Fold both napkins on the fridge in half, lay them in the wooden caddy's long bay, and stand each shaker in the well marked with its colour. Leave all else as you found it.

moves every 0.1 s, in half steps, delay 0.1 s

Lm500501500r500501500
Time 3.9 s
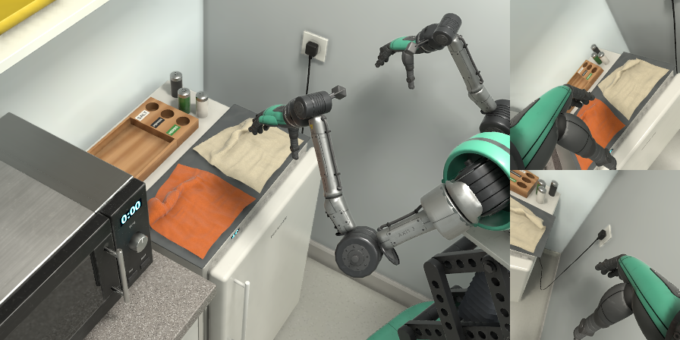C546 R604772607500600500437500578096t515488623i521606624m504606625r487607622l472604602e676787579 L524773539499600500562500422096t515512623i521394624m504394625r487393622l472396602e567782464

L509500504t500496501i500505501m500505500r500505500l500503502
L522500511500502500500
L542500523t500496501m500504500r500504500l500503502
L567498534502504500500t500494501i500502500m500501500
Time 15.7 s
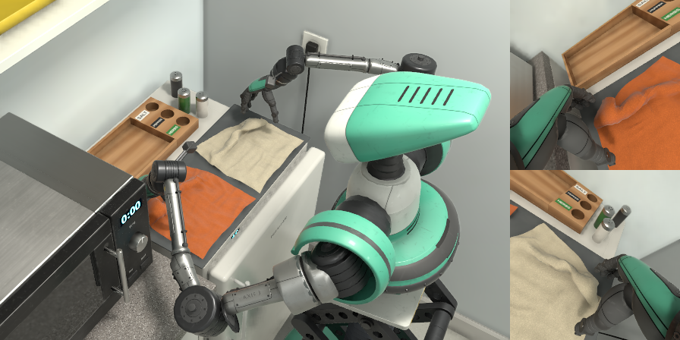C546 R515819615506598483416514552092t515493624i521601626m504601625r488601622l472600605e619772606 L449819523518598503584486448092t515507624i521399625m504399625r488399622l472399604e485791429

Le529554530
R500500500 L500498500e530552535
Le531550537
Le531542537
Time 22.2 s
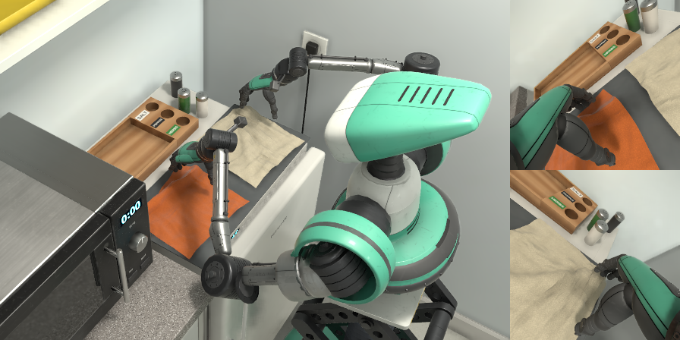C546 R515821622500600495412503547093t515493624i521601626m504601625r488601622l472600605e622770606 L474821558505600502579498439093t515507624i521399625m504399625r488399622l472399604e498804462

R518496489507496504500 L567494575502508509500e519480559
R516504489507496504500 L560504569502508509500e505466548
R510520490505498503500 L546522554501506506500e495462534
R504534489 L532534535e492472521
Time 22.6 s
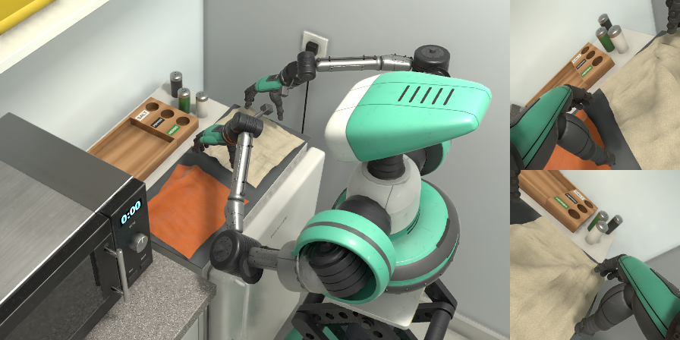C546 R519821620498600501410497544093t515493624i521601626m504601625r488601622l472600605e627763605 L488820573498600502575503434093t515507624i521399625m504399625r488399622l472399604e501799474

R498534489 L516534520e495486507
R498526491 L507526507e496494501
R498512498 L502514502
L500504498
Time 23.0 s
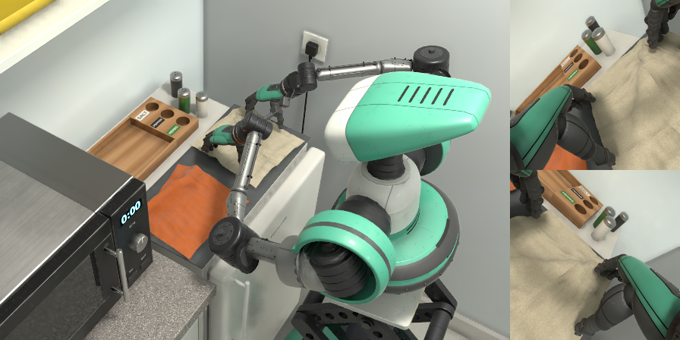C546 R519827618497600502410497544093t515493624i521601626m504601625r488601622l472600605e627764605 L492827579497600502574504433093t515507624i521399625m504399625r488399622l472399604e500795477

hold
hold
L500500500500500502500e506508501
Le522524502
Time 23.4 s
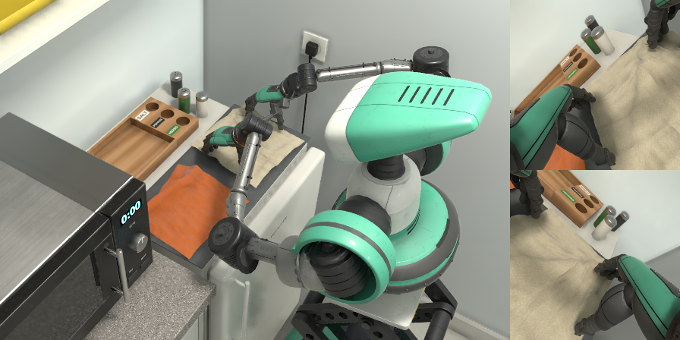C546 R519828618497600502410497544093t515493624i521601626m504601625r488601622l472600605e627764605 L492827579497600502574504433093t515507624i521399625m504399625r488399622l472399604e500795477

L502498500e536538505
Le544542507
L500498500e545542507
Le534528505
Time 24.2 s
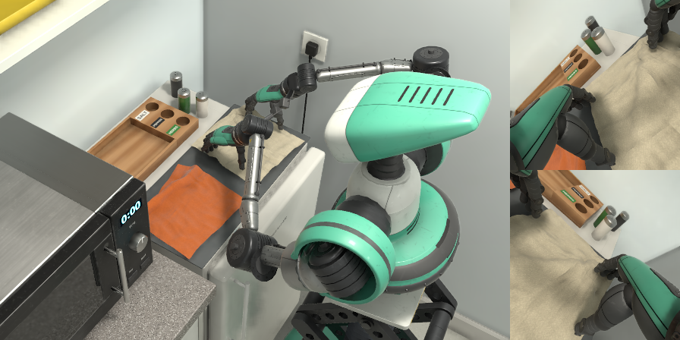C546 R519828618497600502410497544093t515493624i521601626m504601625r488601622l472600605e627764605 L492828579497600502574504433093t515507624i521399625m504399625r488399622l472399604e510805479

hold
R502508500502502502500 L502508502502504500500
R505520505502504502500 L505518505502506500500
R507526507502506502500 L507524507502508500500
R507526507502508500500 L507524507502508500500
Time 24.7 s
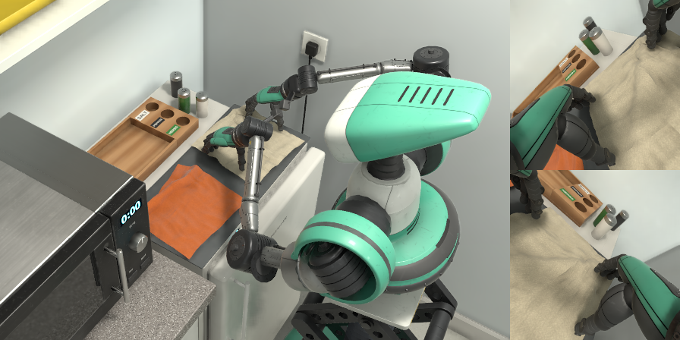C546 R520829619496600503411495545093t515493624i521601626m504601625r488601622l472600605e627764605 L493829579496600503573505432093t515507624i521399625m504399625r488399622l472399604e511806478

R503520505502506500500 L505520505502506500500
R502512500 L502512502
L500506500
hold
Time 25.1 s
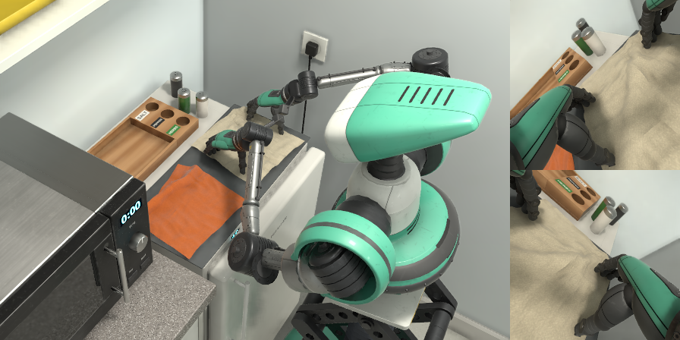C546 R520833620496600504413494549093t515493624i521601626m504601625r488601622l472600605e627765605 L494833580496600504570506429093t515507624i521399625m504399625r488399622l472399604e511807478

R497506504 L495506503
R495506505 L490506508t500499501
R490504508t500501501 L483504513500500502500
R488504510 L479504514
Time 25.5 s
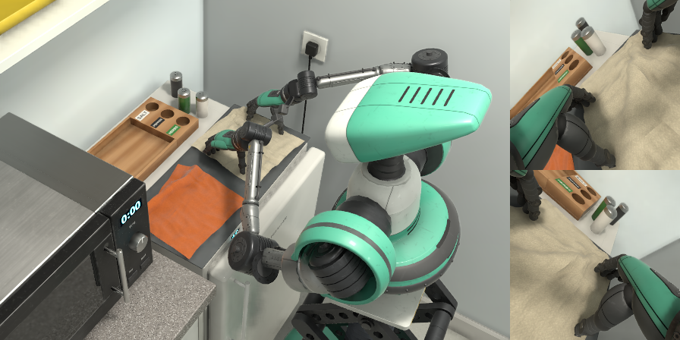C546 R520833620496600504413495549094t515492624i521601626m504601625r488601622l472600605e626766605 L493833581497600504570505429096t515510623i521399625m504399625r488399622l472399604e511807478

R487504512 L476502516t500493502
R487504512t499504501i500501500m500503500r500499500 L476502516t500491502
R490502510t499512503i500498501m501500500r500497500l500498501 L484502511t500491502
Rt499523504i500491502m500496500 L491502506
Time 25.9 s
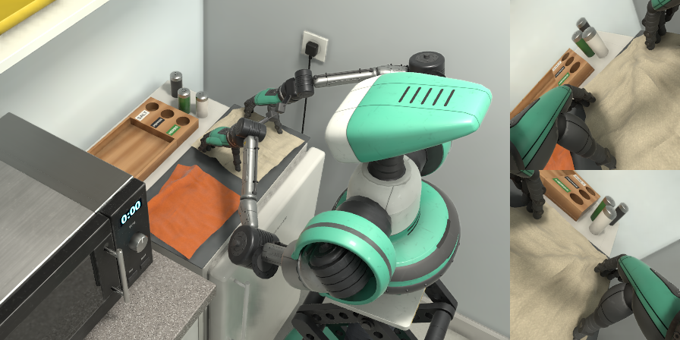C546 R518833622496600503413495549096t516488623i521601626m504601626r488601622l472600605e625769605 L489833584496600503570505428096t515510624i521399625m504399625r488399622l472399604e511804481

Rt500537504i499483503m500490500r500497500l500497501 Lt500492502
Rt500533503r500497500l500498501 Lt500492502
Rt501520501i500495500m500496500r500497500l500498501 Lt500497500i500502500m500502500r500502500l500502501
Rt501505500i500504499m500501500r500497500l500498501 Lt502487500i500508501m500515500r500514501l499508504
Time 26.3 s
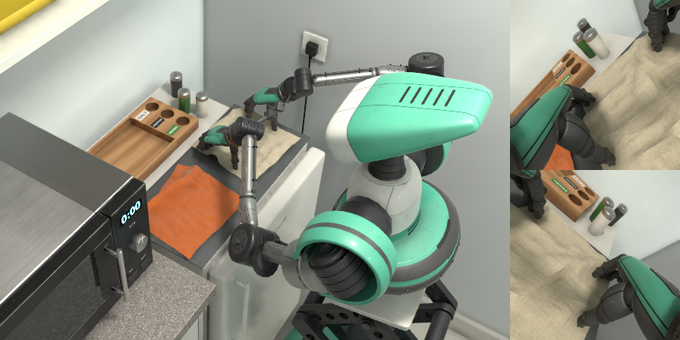C546 R518832622496600504413495549069t514507627i520587628m504594626r488597622l472597606e624769605 L488833584496600504570505428092t515507625i521399625m504399625r488399622l472399604e511803481

Rt501498499i501507498r500497500 Lt503475501i501515502m500514500r498515502l497513505
Rt501496499i500507498m500502500l500498501 Lt503469502i503512502m498507503r496513502l497513505
Rt501494499i500505499m500502500r500498500 Lt503471501i502510502m499507503r497511501l498514504
Ri500503499r500498500l500498501 Lt503472500i501510501m499507503r499511501l499514503
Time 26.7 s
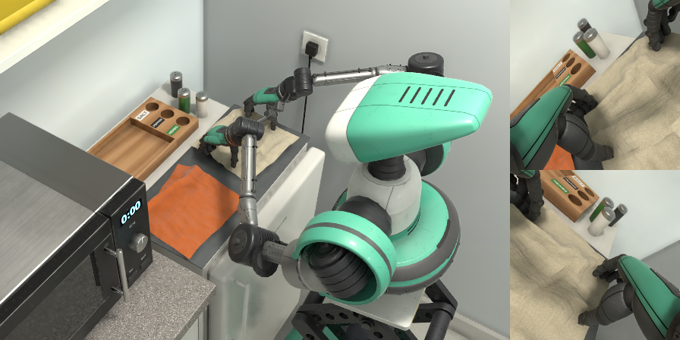C546 R517832622496600504413495549072t514506626i521591627m504595626r488594622l472595607e624769605 L488832584496600503570505428069t516496625i522412627m503412626r486413623l469411609e511803481

Rt501494499i500502499 L496508501t503472498i500511501m500510501r501511500l499514502
Lt504472497i499512500m500511500r501510500l500513501
Rt501491499i500503500m500502500r500504500l500503499 Lt504472494i499512499m501511499r501511499l501510500
Rt501486498i500506500m500504500r500509500l500507497 Lt504473492i499512499m501511499r501510499l501507500
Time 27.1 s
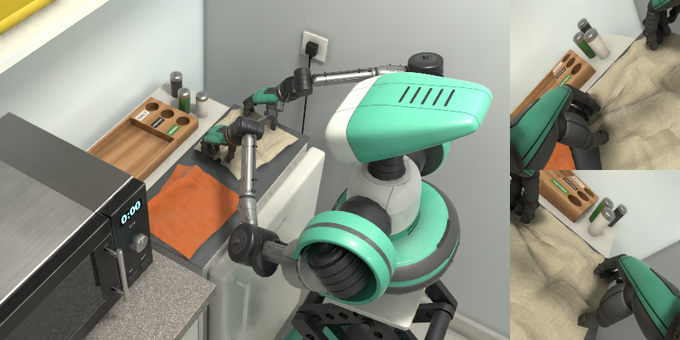C546 R517832622496600504413495549076t514505626i521595626m504596626r488592622l472593608e624769605 L488832584496600503570505428033t518471626i523425629m502422629r485426624l468428613e511803481

Rt501485498m500504500l500507497 Lt501490497i499511499m501511499r502510499l501505499
Rt501485497 Lt500501501i499510499m501511499r502510499l501503499
Rt501489497 Lt499506502i499511497m501511498r501509498l502503499
Rt500492498 Li499509498m500511498l502504499
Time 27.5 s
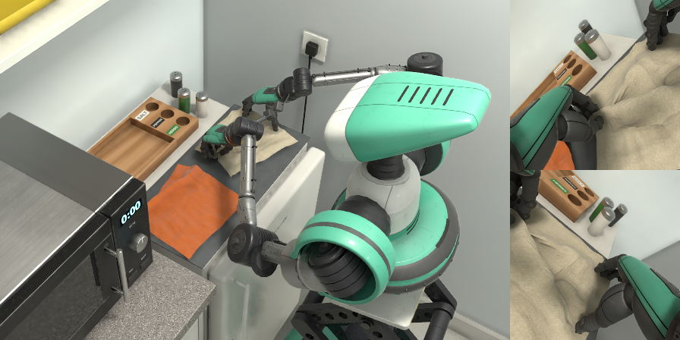C546 R517833622496600504413495549092t515494625i521601626m504600626r488600622l472600605e624769605 L488832585495600504570507428003t521451621i522437628m503428629r487439623l469437612e511804481

Rt503512501i501496501m500486500r500488501l499492504 Lm500511498r500503499l502504499
Rt504525503i501485503r499485501l496488505 Lm500511498
Rt502516504i503485503m498492503r496487502l497487505 Lm501511497l501502499
Rt502513501i502485502m498493503r497489501l498486504 Lm501508498l501502499
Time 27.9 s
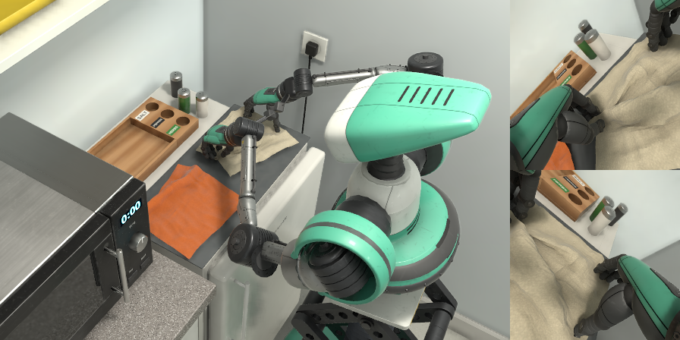C546 R517833622496600504413495549085t516493624i522596627m504590626r487591622l470593608e624769605 L488833585495600504570507428001t520456623i521441627m503438627r487445621l471441611e511804481

Rt503520500i500485500m499493502r498490501l499486503
Rt504533501i499485500m500490501r500489501l499486502 Lt500499500
Rt503531500i499486499m501490500r501490500l500487501
Rt503531499i499488499m501490500r501490500l501490500
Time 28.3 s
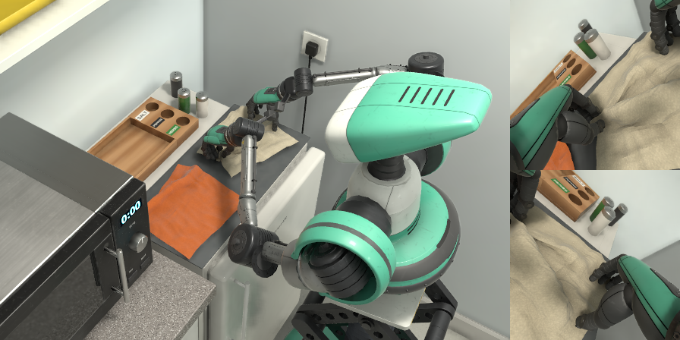C546 R518833622497600504413495549060t517504626i523575629m502582629r484578624l468576612e624769605 L488833585495600504570506429000t520456623i521442627m504443626r487445621l472443610e511804481

Rt504532496i499487498m501489499r502489499l502492500
Rt504527496i499488498m500489499r502490499l502495499
Ri499491498m500489499r502490498l501496499
Rm500489498r501490498
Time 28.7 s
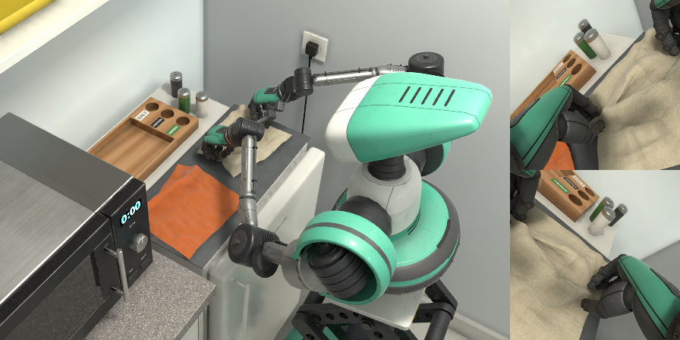C546 R518833622496600504413495549017t520533626i521559627m503568628r486565623l469564612e624769605 L488833585495600504570506429000t520457623i521442627m504444626r487445621l472443610e511804481

Rm501489497l501496499
Rm501490497l502496499
R502502498 L500502498e494494499
R500500500l502498499 L500500498e488490498
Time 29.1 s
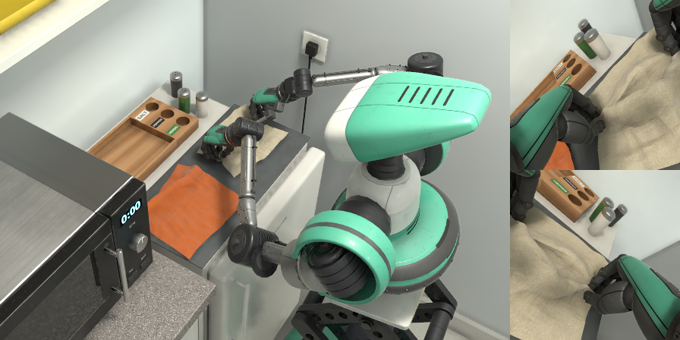C546 R517833622496600504413494549001t522541624i521557626m504558626r487555621l471560611e624769605 L488833585496600504570506429000t520457623i521442627m504444626r487445621l472443610e511804481

R500498500l501498499 Le488490498
R500494500 L500496500
R500488500 L500490500e486486499
R500480500 L500480498e480480500
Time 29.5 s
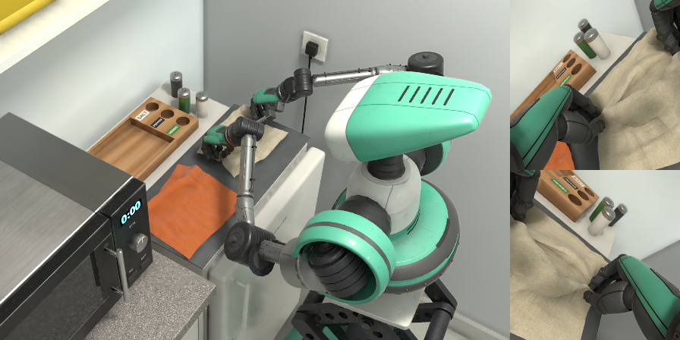C546 R517833622496600504413495549000t522541624i521557626m504555625r487555621l472557610e624769605 L488832585496600504570506429000t520457623i521442627m504445626r487445621l472443610e509802481

R502468500 L498468498498500500500e475472501
R502460500 L498458498e475466503
R502458502 L498456498e473462503
R502462502498500500500 L498460498e475464501
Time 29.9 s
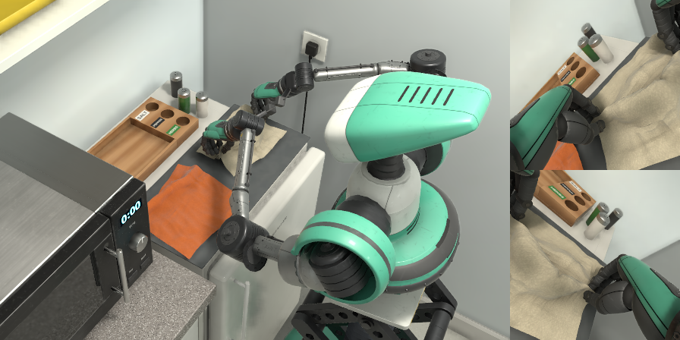C546 R517827622496600504413494549000t522541624i521557626m504555625r487555621l472557610e625767605 L488827584496600503570505429000t520457623i521442627m504446626r487445621l472443610e504797481

R502472500 L500470498e481472502
R500480500 L500480500498500498500e489482502
Le495490503
L500498500
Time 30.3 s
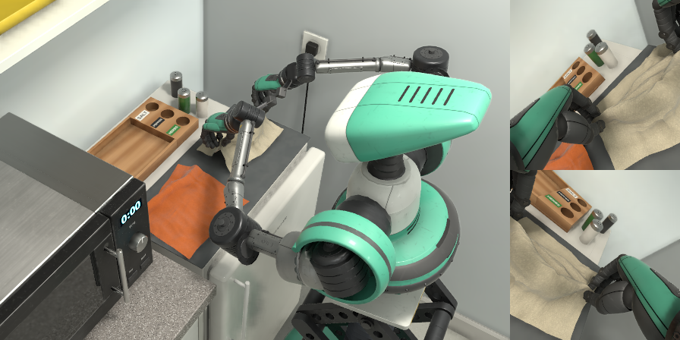C546 R518821623496600503413495549000t522541624i521557626m504555625r487555621l472557610e626764605 L488820584496600503570505429000t520457623i521442627m504446626r487445621l472443610e500791481

R500500500
hold
R500494500 L500494498502500502500
R500484500502502502500 L498484498e488484498
R500466502503502505500 L498466498503498505500e478466496
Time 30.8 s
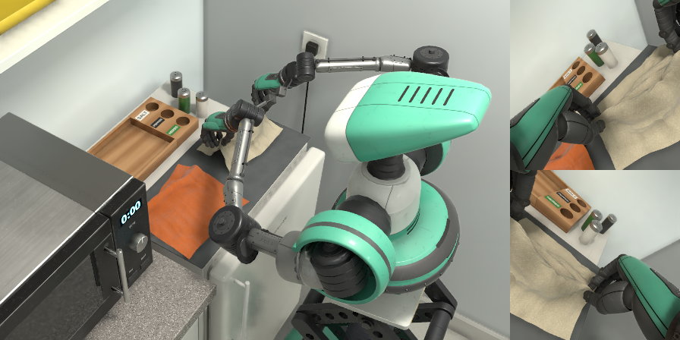C546 R518820623496600503413495549000t522541624i521557626m504555625r487555621l472557610e626764605 L488819584496600503570505429000t520457623i521442627m504446626r487445621l472443610e500790481

R498442502505500507500 L494442499507498507500e469446494
R494428499507500507500 L491432492506500509500e464438487
R484432487506498509500 L482436478506500509500e464450476
R470450467505498507500 L471452462505498507500e467476463
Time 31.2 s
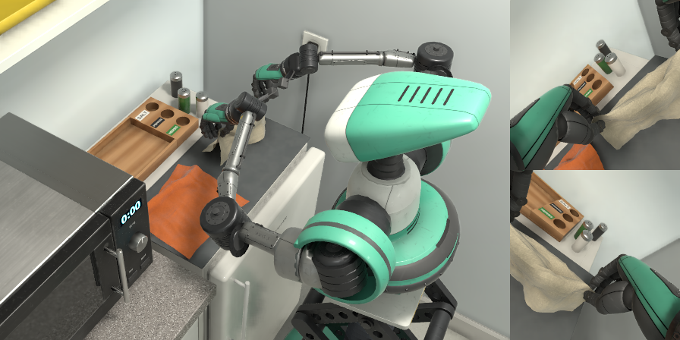C546 R517809623491599506414489549000t522541624i521557626m504555625r487555621l472557610e627761605 L486809584491599506570511429000t520457623i521442627m504446626r487445621l472443610e494781480

R451472447505496507500 L456474442505496505500e464498444
R438490433503496505500 L445490428504496503500e464508427
R431498425503496505500 L439498418504494503500e469518420
R430500421503494505500 L439500416503494505500e478522418
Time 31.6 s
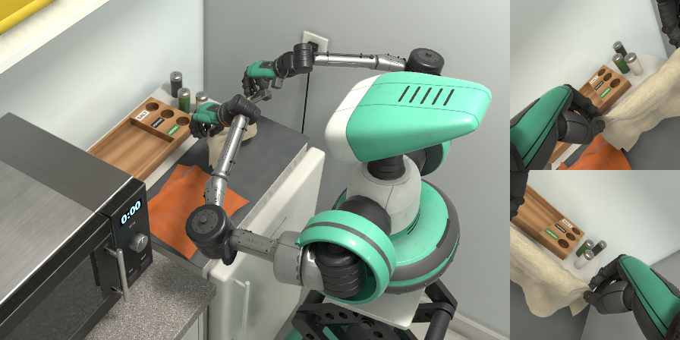C546 R508803614487599509413484547000t522541624i521557626m504555625r487555621l472557610e620770606 L478802573486599510571517431000t520457623i521442627m504446626r487445621l472443610e486778469

R432502421503494505500 L439504416501494504500
R432500423503494505500 L439502416501496504500
R432502423503494505500 L439502416502496502500
R432502423503496505500 L439504418501494504500
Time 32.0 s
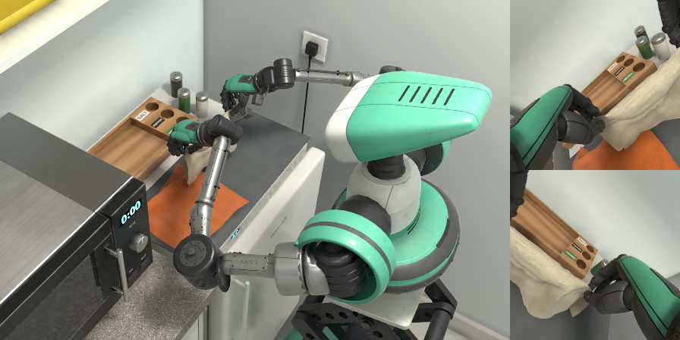C546 R493803598483598510412480543000t522541624i521557626m504555625r487555621l472557610e602783605 L465802556483598512573521435000t520457623i521442627m504446626r487445621l472443610e482782451

R432502423503496505500 L438502420503494505500e496498418
R430506433505496507500 L439506429503496507500e499496424
R428512451506496511500 L433510446504496509500
R426520471505496515500 L429520467505496513500
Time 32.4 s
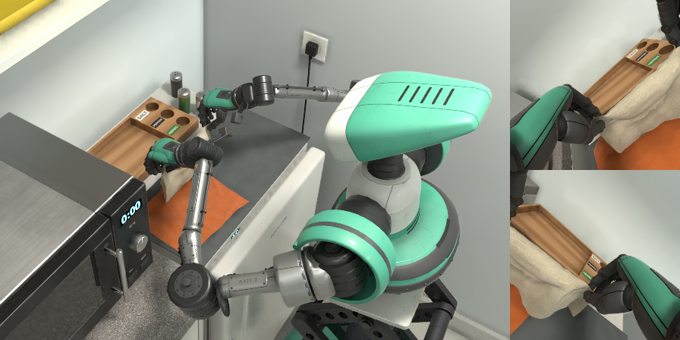C546 R478803582479597513411476540000t522541624i521557626m504555625r487555621l472557610e584791600 L452803539479597513574525438000t520457623i521442627m504446626r487445621l472443610e481782434

R424526491507496518500e464516476 L424528491506496520500
R423532507506498520500e471514480 L423532507508498522500
R425532520506498520500 L427532518507500518500
R429532527505498515500 L430532525505498515500
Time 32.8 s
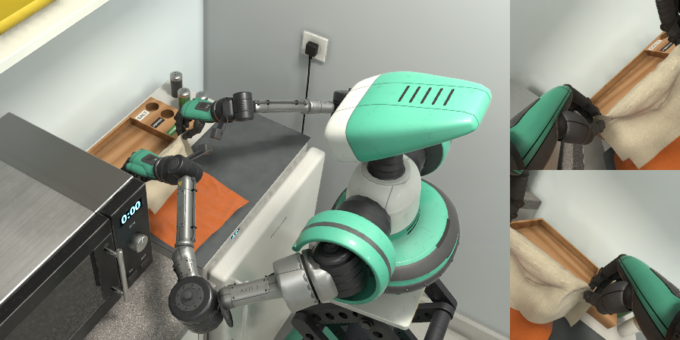C546 R462808579469593516414465536000t522541624i521557626m504555625r487555621l472557610e575795595 L436808536467593517572536441000t520457623i521442627m504446626r487445621l472443610e482785429

R434530536504500513500 L432528533504498513500
R435530540502500511500 L435528540504498511500
R436530542500500508500 L436528542502500509500e501502555
R438528543500498508500 L439528541502500509500e500498559
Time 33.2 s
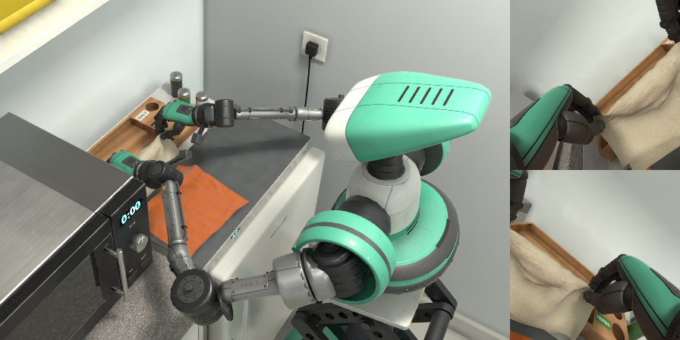C546 R447814586460590519417456534000t522541624i521557626m504555625r487555621l472557610e568797590 L421814542459589519569544443000t520457623i521442627m504446626r487445621l472443610e483788437

R441528541500498508500 L439526539502498509500e504498560
R445530538501500506500 L446528536503498507500e508500563
R450528535501500506500 L451526533
R457528532501500504500 L455526530504500503500
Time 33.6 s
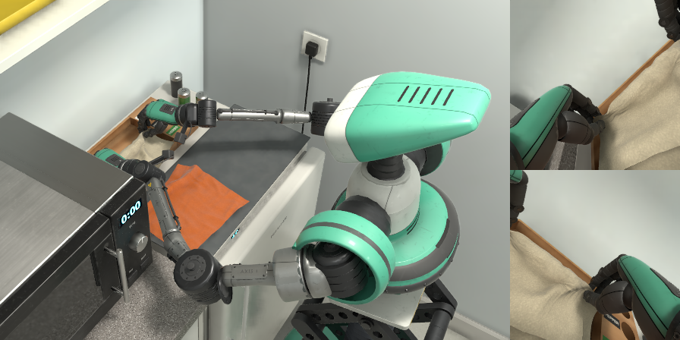C546 R434821593457588518418453533000t522541624i521557626m504555625r487555621l472557610e560796585 L408820550454587519567548443000t520457623i521442627m504446626r487445621l472443610e484787449

R462528529 L460528529502500502500
R466526526502502502500 L466524526502500502500
R476518520 L476514520
R487510512 L485508511
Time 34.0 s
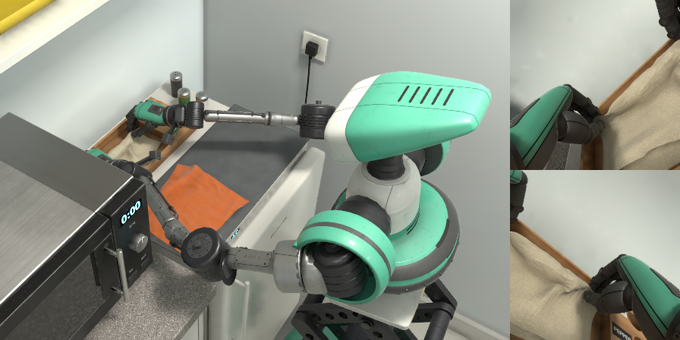C546 R425826599455587519419451533000t522541624i521557626m504555625r487555621l472557610e552793579 L399826555453586520567549444000t520457623i521442627m504446626r487445621l472443610e487786463

R495502505
L500498500500500502500
hold
L500500500
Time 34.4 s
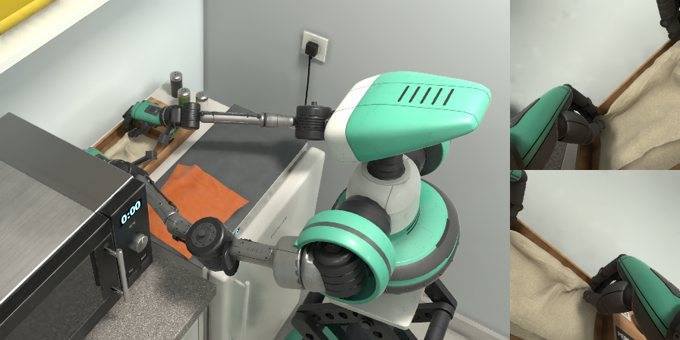C546 R423828600455587520420451533000t522541624i521557626m504555625r487555621l472557610e550792577 L397827557453586520566550444000t520457623i521442627m504446626r487445621l472443610e488785467

hold
hold
hold
hold
L502496500
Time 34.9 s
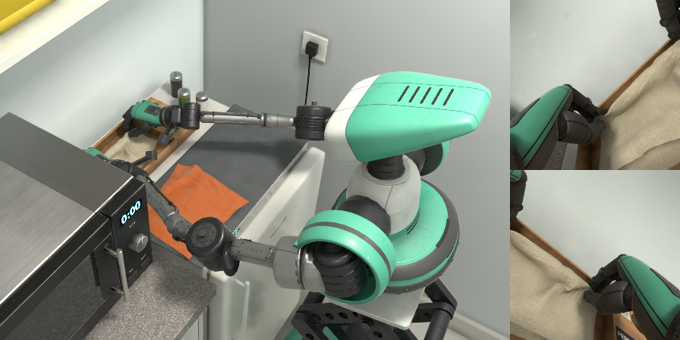C546 R423828600455587520420450533000t522541624i521557626m504555625r487555621l472557610e550792577 L397827557453586520566550444000t520457623i521442627m504446626r487445621l472443610e488785467

hold
L500498500
hold
hold
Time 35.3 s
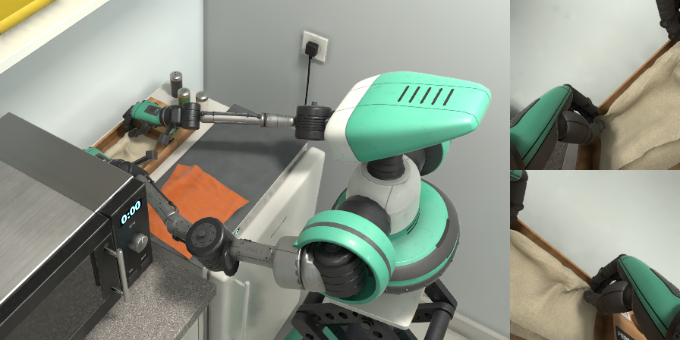C546 R423828600455587520420451533000t522541624i521557626m504555625r487555621l472557610e550792577 L397827557453586520566550444000t520457623i521442627m504446626r487445621l472443610e488785467

R500498500t493496500i500499499m500502500r500502500l500502500 L500498500t495506502i500502499m500498500r500498500l500498500
R500496500t491489500i500505499m500507500r500508500l500506499 L500496500t493513501i500496498m500493500r500492500l500494499
Rt491481500i500513498m500513500r500511500l500511500 Lt493521501i500487499m500488500r501492500l501491500
R502494500t496480500i500517499m500516500r500514500l500512500 L502494498t497520500i500484499m500485500r501489500l500488500
R505488497t500482500i500518500m500517500r500516500l498518500 L505488497t500517500i500482500m500484500r500487500l500483500e493494486
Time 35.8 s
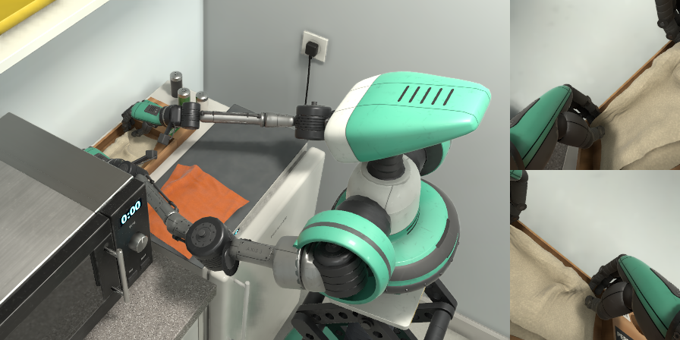C546 R423827600455587520420451533015t514532624i521561625m504561625r487561621l472562609e550792577 L397827557453586520566550444014t514468625i521439625m504439625r487439621l472438609e488784467

R508478491t502484500i500517501m500518500r500518500l499519500 L509480494t502515500i500483500m500482500r500483501l499483500e486492477
R517464485498498500500t502484500i500517501m500517500r500515501l500517500 L516464489500500498500t502516500i500483501m500481500r500479501l500483500
R526452481498498498500t501483500i500517500m500518500r500519500l501515498 L528454483499500496500t501517500i500483500m500482500r500482501l501485498
R540448471499500494500t501484500i500516500m500517500r500516500l502512496e531496539 L542448476497500493500t500517500i500484500m500482500r500483500l501486496
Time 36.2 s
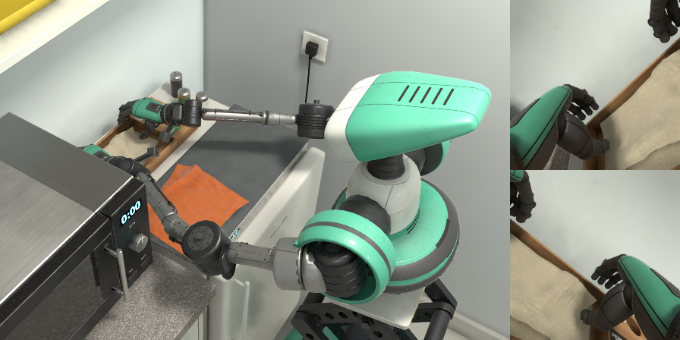C546 R425823599455587519420451533059t515510624i521584626m504583625r487582622l471585610e552792579 L399823556453586520566550444058t515489625i521416626m504417626r488420622l472416610e486783462

R555452462498500489500t500489500i500510500r500514499l501510496 L556454466496502489500r500486499l500488495
R570460455497500485500t500494500i500505500l500507497 L572462455497502485500
R582466449495502483500 L582468449496502481500
R588472446496502481500 L588472446494502478500e493488423
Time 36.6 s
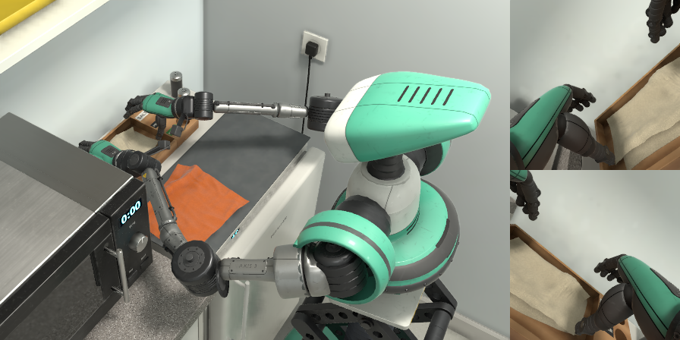C546 R436814591460590518417456534091t515494624i521600626m504600625r487600621l473598606e560792587 L410813549459589519569544443091t515506625i521400625m504400626r488401622l472401605e482783447

R588476446496502481500 L586476446494504478500e496484430
R582490447493502482500 L580490449494504480500e500488439
R574508447493504482500 L571508451491504482500
R565526450491504482500 L562526455489504482500
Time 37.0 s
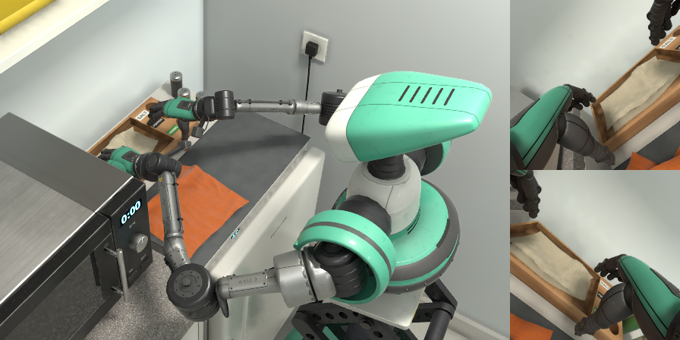C546 R454809580471595515413468536092t515493624i521600626m504600625r487600621l472600605e568793592 L428809538471594517573533440092t515506625i521400626m504400626r488400622l472400604e481781432

R559540451489504482500 L556540456489506482500
R557546450489506482500e513514498 L551546457489506482500
R555546450489506482500 L551546457489504482500
R555544452491504484500 L551544459489504484500
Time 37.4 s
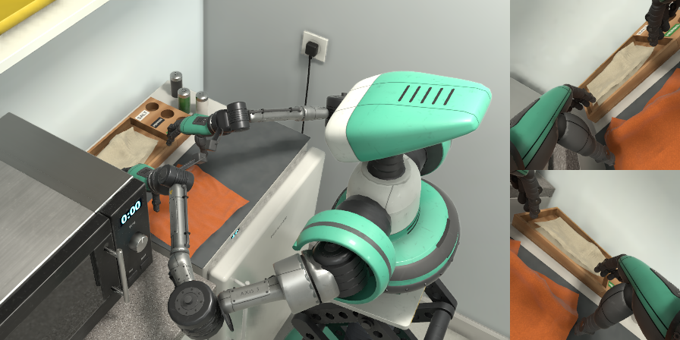C546 R467817569483598510411481541092t515493624i521600626m504600625r487600621l472600605e572796592 L440816528484598511574519435092t515506625i521400626m504400626r488400622l472400604e482782423

R550540455491504486500 L546540462491504486500
R540532465492504488500 L534530472492504488500
R525520476496502491500 L522520480496502491500
R513510488 L512510490
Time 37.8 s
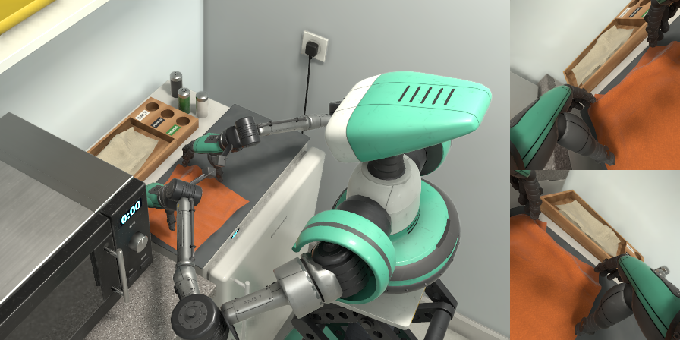C546 R478825560493600504411492545092t515493624i521600626m504600625r487600621l472600605e574800591 L450825521494600504573508433092t515506625i521400626m504400626r488400622l472400604e484783417

hold
hold
hold
R498504500 L500504500500502500500
R498512500498502500500 L500512500
